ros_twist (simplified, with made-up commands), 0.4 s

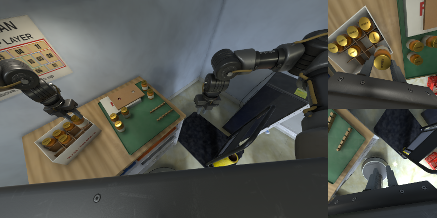R 441 -240 222, 0 0 -100, 0 -100 0, 22. L 468 456 208, 0 0 -100, 14 -99 0, 45. Base. Head -5 55. Camera 123 -5 726, 57 -5 -82, -8 -100 0

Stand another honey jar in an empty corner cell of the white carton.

right_twist: {linear: {x: 0.000, y: 0.000, z: 0.000}, angular: {x: 0.00, y: 0.00, z: 0.00}}
right_gripper: {position: 0.022}
left_twist: {linear: {x: 0.001, y: -0.004, z: -0.104}, angular: {x: 0.00, y: 0.00, z: 0.00}}
left_gripper: {position: 0.034}
cmd_vel: {linear: {x: 0.000, y: 0.000}, angular: {z: 0.000}}
head: {pan: 0.00, tilt: 0.00}
